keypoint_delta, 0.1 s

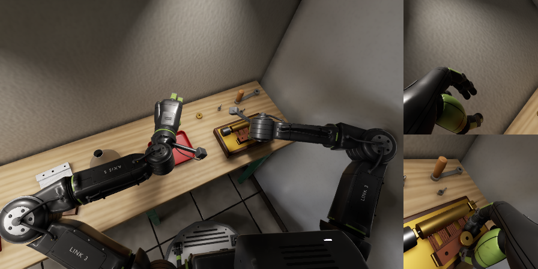R 276 708 411, -1 100 2, 58 -1 81, 31, tips 15 24 124, 24 70 126, 7 69 125, -10 40 66, -22 39 59. L -25 584 408, 1 76 65, -8 65 -76, 33, tips 15 -23 125, 23 -70 125, 6 -71 125, -10 -40 66, -22 -39 60. Base. Camera 799, 9 87 48, 99 -10 0

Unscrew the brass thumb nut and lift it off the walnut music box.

R499502500482500513521501482t500500500i500501500m500500500r500500500l500501501 L500500500t500500500i500500500m500500500l500500500 B500500500
